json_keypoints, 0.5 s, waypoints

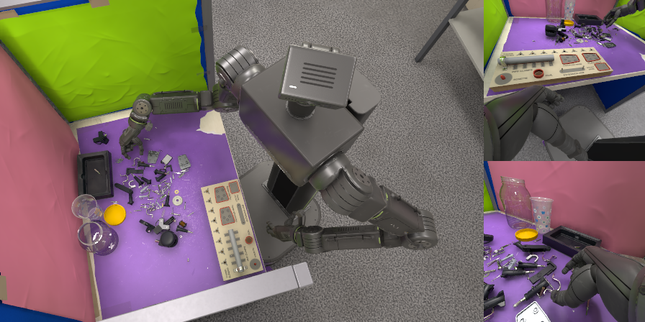R 398 -391 37, 13 51 -85, 96 -28 -2, 20, tips 13 17 104, 12 62 105, 5 36 63, -8 34 56, -18 33 50. L 120 127 42, -48 -49 -73, -88 30 38, 81, tips 13 10 103, 18 -89 104, 3 -90 105, -11 -90 102, -24 -88 86. Base. Camera 457 249 1385, -25 -26 -93, -79 61 4
{"right": {"points": [382.5, -452.4, 138.8, 379.1, -385.3, 37.3, 417.7, -396.4, 36.7], "thumb": [12.6, 16.7, 104.1], "index": [12.4, 62.4, 104.9], "middle": [5.4, 36.4, 62.5], "ring": [-8.1, 33.7, 55.7], "little": [-18.2, 33.1, 49.6]}, "left": {"points": [177.4, 185.3, 128.8, 75.6, 141.7, 60.6, 163.7, 111.3, 22.6], "thumb": [12.7, 10.4, 103.3], "index": [17.7, -89.0, 104.3], "middle": [3.3, -89.5, 105.2], "ring": [-10.5, -90.1, 102.1], "little": [-23.7, -87.9, 85.7]}, "base": [0.0, 0.0, 0.000]}

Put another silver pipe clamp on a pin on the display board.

{"right": {"points": [384.9, -441.8, 114.0, 381.8, -375.1, 12.3, 420.3, -386.1, 11.8], "thumb": [12.6, 16.8, 104.1], "index": [12.3, 61.4, 105.4], "middle": [5.4, 36.5, 61.8], "ring": [-8.1, 33.7, 55.0], "little": [-18.1, 33.1, 49.6]}, "left": {"points": [177.4, 185.3, 128.7, 75.6, 141.6, 60.5, 163.6, 111.3, 22.5]}, "base": [-0.1, -0.1, 0.000]}
